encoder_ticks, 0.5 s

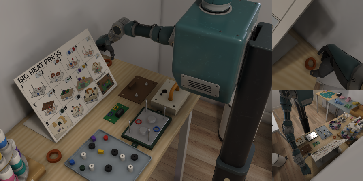R joints 31 28 -14 52 32 -43 -10, 654 -373 55, 1 -10 -100, 100 2 1, 46, tips 15 5 124, 15 89 126, 6 44 75, -10 40 66, -22 39 60. Torso joints 843. Base. Camera -126 749 1024, 35 -66 -66, -88 -47 -1
2404,2368,1884,2642,2411,1554,1939,46,15,5,124,15,89,126,6,44,75,-10,40,66,-22,39,60,843,0,0,2048

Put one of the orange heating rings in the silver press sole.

2421,2344,1879,2535,2439,1631,1881,46,15,5,124,15,88,126,6,44,75,-10,40,66,-21,39,60,843,0,0,2048
